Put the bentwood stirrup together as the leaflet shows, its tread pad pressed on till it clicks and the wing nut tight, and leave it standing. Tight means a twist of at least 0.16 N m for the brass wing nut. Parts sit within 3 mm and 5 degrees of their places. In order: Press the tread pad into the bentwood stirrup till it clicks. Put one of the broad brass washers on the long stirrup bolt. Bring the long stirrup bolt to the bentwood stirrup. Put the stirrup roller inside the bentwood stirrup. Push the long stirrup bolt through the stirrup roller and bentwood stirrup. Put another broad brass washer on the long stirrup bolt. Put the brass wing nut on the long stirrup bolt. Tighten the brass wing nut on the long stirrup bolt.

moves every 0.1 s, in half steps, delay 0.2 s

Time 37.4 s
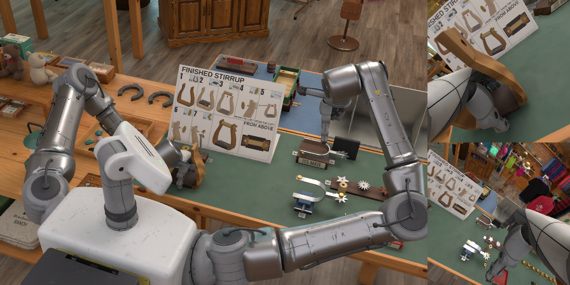C539 R587696513500600500534500594073t509490633i516611635m507547580r489543572e611687421 L487792559503600501468502405081t511498634i525400635m507400635r488399632e407686541

L478480446e492482495
L472486427e496486496
R492498501t501504501i500498501 L469482417496500502500t500497500i500502500m500502500r500501500
R477506516500498500500t501507501i500494501 L469466417490500505500t501494500i500506500m500506500r500505500
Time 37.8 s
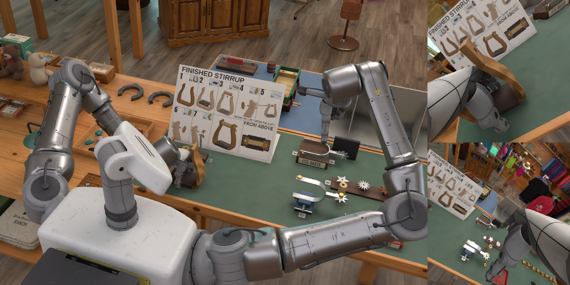C539 R587696513500600500534500594073t509490633i516611635m507547580r489544571e611687421 L484787552503600501468502405081t511498634i525400635m507400635r488399632e405681540

R455514532500496500500t502510501i500491501 L470442425485500507500t501491500i500509500m500509500r500508500e486438479
R432522550500494500500t502510500i500490500 L478416452488500505500t502489500i500510500m500510500r500510500e481412466
R417526559500492500500t502509500i500490500 L486396479t502489500i500510500m500511500r500510500e474402456
R410528565500490498500t502509497i500491496 L493386493t502489500i500511500m500511500r500511500e470402449
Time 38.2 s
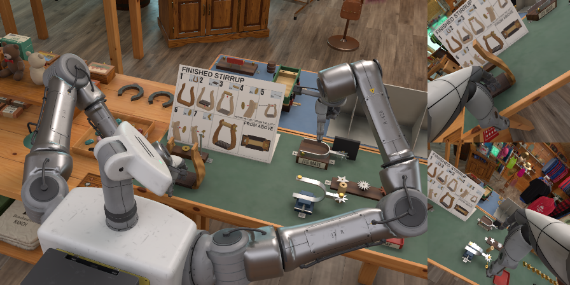C539 R581698517500600500532500595060t510499634i516602636m507547580r489544571e610688429 L478778536501600495468495405067t512491634i525408635m507407635r488406632e401671536

R412528565502490498500t502509494i500490493 L492384499t499500500i500501500m500501500r500507500e467406443
R412528563502492500500t503510491i500490490 L487386507500504502500t501488498i500508499m500503499r500507500e457416440
R412528563502492500500t503510490i500491491 L477392516500508502500t500501500i500502500m500502500r500501500e441434441
R412528565502492500500t502509495i500497497 L457414539500512500500t500498500i500504500m500505500r500503500e416462449
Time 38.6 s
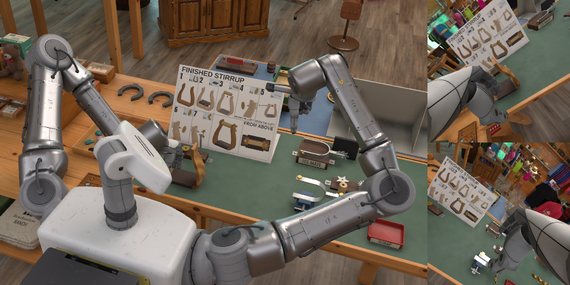C539 R564704531500600500526500597040t513512630i517588631m507547580r489544571e604691447 L477756535500600493468494405049t513482634i525416635m507416635r488417632e393652525

R412528565502492500500t500509500i501492499m500500498r500500499 L437436559502518500500t500495500i500503500m500502500e401490456
R412530567500492500500t499497502i500500499m500501500r500499500 L422458572502522500500t502475494i499513497m500506498e394518467
R412528565500492500500t500498498i500498498m500500501 L418470573502524498500t500500501i500501500m500501500e392544477
R412528565502492500500t500498497i500500499m500500501r500500501 L417478575504524498500i500496501e404544476
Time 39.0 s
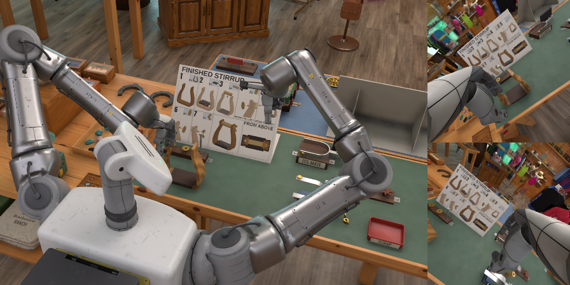C539 R546710545500600500520500598024t515523624i517579625m507547579r489544571e595693464 L467740544499600494458494409037t514475633i525422635m507420635r488420632e373648515

R414528563502492500500t501503498 L418480573504524498500i501493502e416546475
R417530561502492500500t500504500i500495499r500501500 L418480571504524500500e428542476
R419530561502490500500t501516497i502484495m500500497r500500497 L414484567504524500500t500501500e440534475
R417532559502490500500t500501500i500501500m500499500r500500499 L412488565504524500500
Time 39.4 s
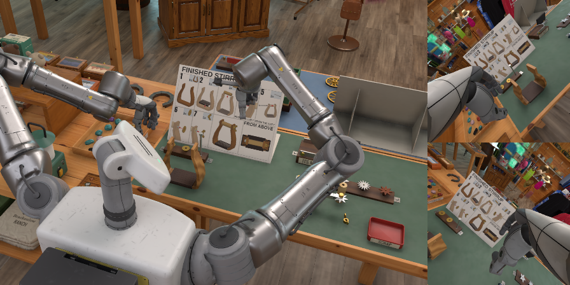C539 R528717559500600499515501599026t515521622i517579623m507547580r489543572e582695479 L451735560500600495443496418039t514477634i525422636m507421635r488421632e354658510

R415538555502492500500m500500501r500500501 L410492563504524500500
R415544551504492502500 L409494561504524500500
R416548547504492502500r500500501 L407496558504524500500
R418552543502492500500 L407496556504524500500
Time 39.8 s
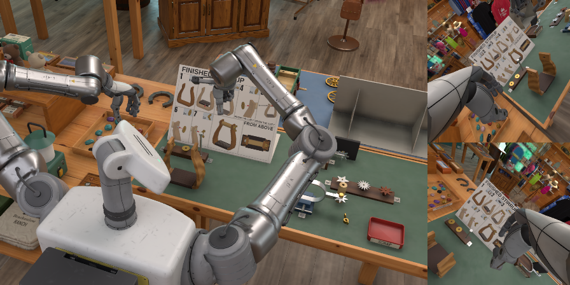C539 R510724572501600499509501600022t515524622i517577623m507547580r489544571e568698490 L432733574500600497430498429039t514477634i525421636m507421635r488421632e344663504

R420556539502492500500 L411496553504524500500e492516501
R427564538502492500500 L424498544502520500500
R437576537504494502500 L447496532502514502500
R455586536504496502500e448556520 L475496516502508502500
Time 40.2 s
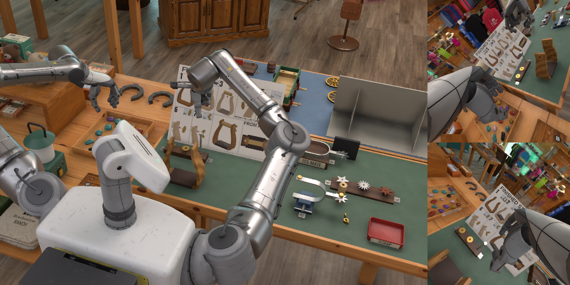C539 R493736581501600499503501600024t515523622i517579623m507547581r489544571e554703498 L413733587501600500419501441039t514477634i525421636m507421635r488421632e340667503

R473596534e455564514 L494496503
R489602531502498500500
R499600530
R504586524
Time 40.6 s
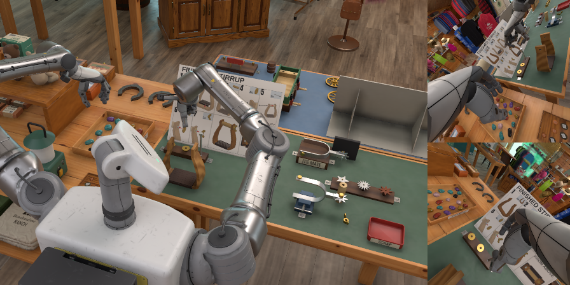C539 R484754589500600499500501600024t515523622i517579623m507547581r489544571e544713501 L408733590501600500416501445039t514477634i525421636m507421635r488421632e340668504

R504562518
R503532508
hold
R504498496
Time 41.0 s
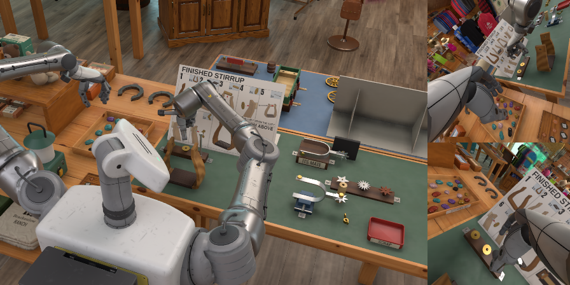C539 R483770594501600499499501600024t515523622i517579623m507547581r489544571e540720502 L408733590500600500416500445039t514477634i525421636m507421635r488421632e340668504

hold
hold
hold
hold
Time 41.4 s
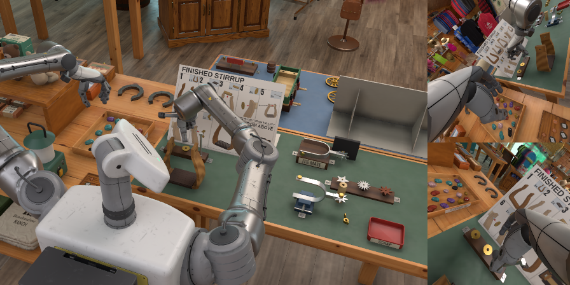C539 R484771595500600500499500600024t515523622i517579623m507547581r489544571e541720502 L408733590500600500416500445039t514477634i525421636m507421635r488421632e340668504

hold
R502496494
R505494492 L504496494
hold
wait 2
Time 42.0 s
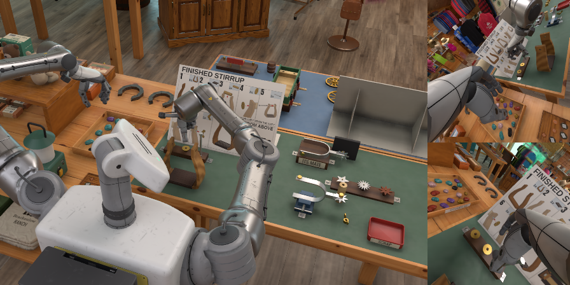C539 R484770594500600500499500600024t515523622i517579623m507547581r489544571e541720501 L408733590500600500416500445039t514477634i525421636m507421635r488421632e340668504

hold
Lt499503501i499496501m500502499
L502498496t498511502i497486502m499516489r500508497
Lt496522501i495475501m499526472r499526480
Lt496527498i494473498m500528456r500534458
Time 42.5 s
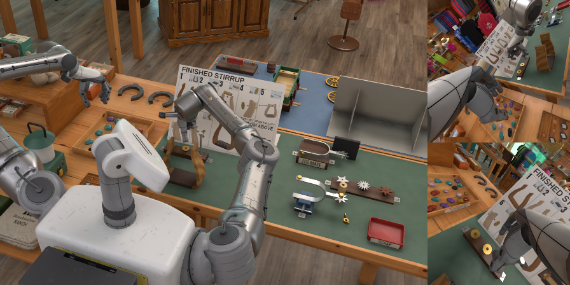C539 R484770594500600500499500600024t515523622i517579623m507547581r489544571e541720501 L408733590500600500416500445043t513481635i524416637m506427632r488423631e340668504

Lt497522497i494481496m502514460r501525447
Lm501505478r502510465
Li498497499m500502493
Lm500500496r500499495
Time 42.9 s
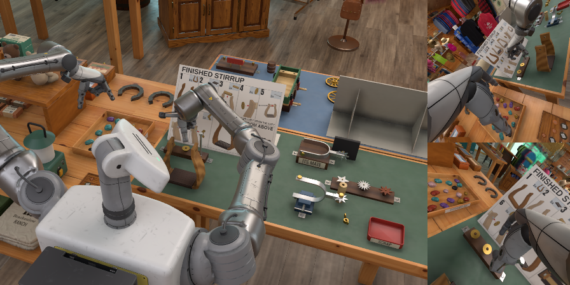C539 R484770594500600500499500600024t515523622i517579623m507547581r489544571e541720501 L408733590500600500416500445072t509509633i517389635m507453584r489457577e340668504

R500500498 Lr500499496
R502514498
R504534500
R506552502
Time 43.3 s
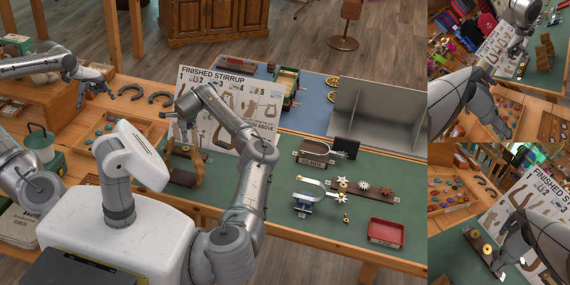C539 R484771594500600500499500600024t515523622i517579623m507547581r489544571e541721501 L408733590500600500416500445074t509510633i516388634m507453581r489457572e340668504

R506558504500500502500
R504550502
R500536498
R500528496502500500500
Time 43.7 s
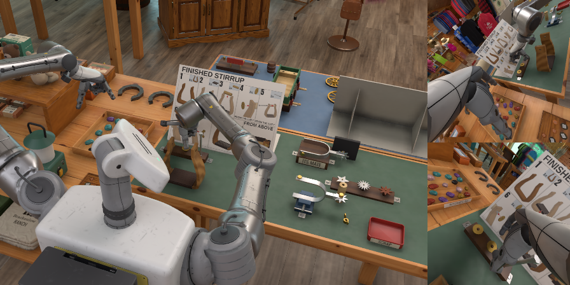C539 R485783596500600499499501600024t515523622i517579623m507547581r489544571e539726501 L408733590500600500416500445074t509510633i516388634m507453580r489457571e340668504

R502522496
R502514496
hold
hold
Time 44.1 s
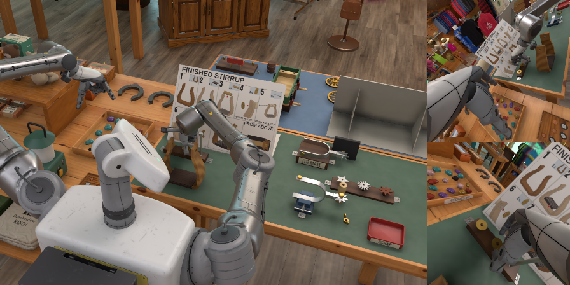C539 R485788596500600500499500600024t515523622i517579623m507547581r489544571e539729500 L408733590500600500416500445074t509510633i516388634m507453580r489457571e340668504

Rt500501500i500499500
Rt501505500i500496500
hold
Rt501505500i501496500
Rt501505500i501496500
